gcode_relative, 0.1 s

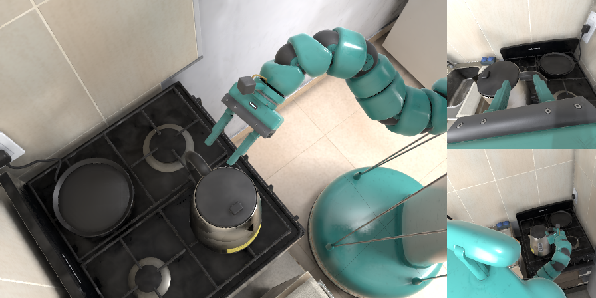R 635 100 277, 52 71 -47, 81 -58 2, 48. Camera 597 395 1113, 4 -33 -94, -99 -13 0

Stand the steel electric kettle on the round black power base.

G91 G1 X6.2 Y-10.2 Z-14.7 A1.4 B-0.7 C-2.4 S47.9
